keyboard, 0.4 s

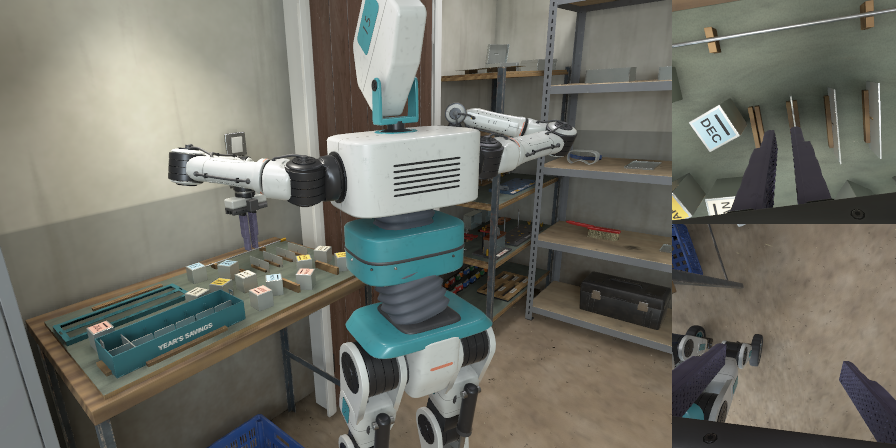R 362 347 1388, 0 100 0, 93 0 37, 128. L -302 469 1347, 0 100 -1, 70 0 71, 17. Base. Camera 566, -2 29 96, 100 6 0

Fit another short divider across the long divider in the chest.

L> d7 f14 w13
